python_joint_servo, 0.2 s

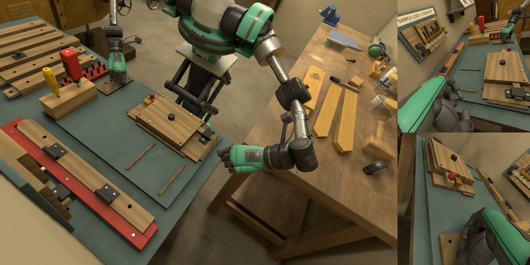R joints 58 90 -84 131 75 -23 -10, 362 -213 825, 6 8 -99, 64 76 10, 1, tips 18 34 106, 19 57 107, 6 43 73, -10 41 65, -21 39 59. L joints 64 59 -35 61 107 -99 -48, 504 403 989, -28 -23 -93, -57 82 -3, 12, tips 18 -28 107, 18 -66 108, 7 -44 74, -10 -40 66, -21 -39 59. Torso joints 250. Base. Camera 907 410 1515, -61 -20 -77, -54 82 21
right.servo_j([1.010, 1.564, -1.459, 2.282, 1.316, -0.410, -0.182])
right.gripper.move(0.001)
right.move_thumb(0.018, 0.034, 0.106)
right.move_index(0.019, 0.057, 0.107)
right.move_middle(0.006, 0.043, 0.073)
right.move_ring(-0.010, 0.041, 0.065)
right.move_little(-0.021, 0.039, 0.059)
left.servo_j([1.117, 1.029, -0.611, 1.062, 1.861, -1.730, -0.846])
left.gripper.move(0.012)
left.move_thumb(0.018, -0.028, 0.107)
left.move_index(0.018, -0.066, 0.108)
left.move_middle(0.007, -0.044, 0.074)
left.move_ring(-0.010, -0.040, 0.066)
left.move_little(-0.021, -0.039, 0.059)
torso.move(0.250)
base.move(0.000, 0.000, 0.000)

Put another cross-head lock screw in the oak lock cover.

right.servo_j([1.010, 1.565, -1.458, 2.282, 1.320, -0.410, -0.184])
right.gripper.move(0.000)
right.move_thumb(0.018, 0.035, 0.106)
right.move_index(0.019, 0.054, 0.107)
right.move_middle(0.006, 0.043, 0.071)
right.move_ring(-0.010, 0.041, 0.062)
right.move_little(-0.021, 0.040, 0.057)
left.move_index(0.018, -0.065, 0.108)
left.move_little(-0.022, -0.039, 0.058)
